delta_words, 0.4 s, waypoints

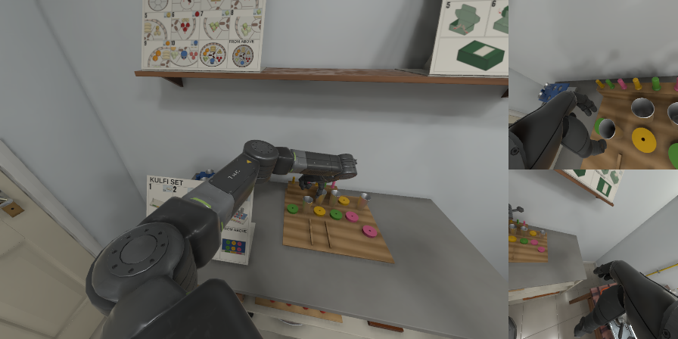R 426 77 -40, -1 100 0, 77 0 64, 96, tips 15 -12 123, 21 106 124, 4 106 125, -13 107 122, -28 104 102. L 249 516 558, 0 100 0, 57 0 -82, 55, tips 15 -12 124, 24 -82 126, 6 -82 126, -10 -40 66, -21 -39 59. Base. Head 50 35. Camera 664, 0 58 81, 100 0 0

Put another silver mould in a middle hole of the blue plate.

R left 1 away 1 L right 2 down 41 away 1 tipaway 0t500499500i500501500m500501500r500500500l500500499 B500500500
